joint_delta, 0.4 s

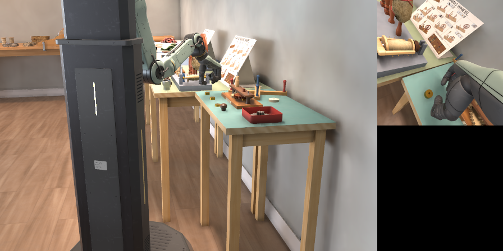R joints 18 14 100 -11 -78 17, 632 -201 853, 0 0 -100, 81 -59 0, 20, tips 22 29 128, 23 83 130, 8 52 90, -13 48 80. Torso joints 650. Base. Camera -1243 -601 1216, 92 25 -29, 26 -97 -1

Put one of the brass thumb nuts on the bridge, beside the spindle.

R490494466492538517501t500499500i500500500m500500500r500500500 B500500500
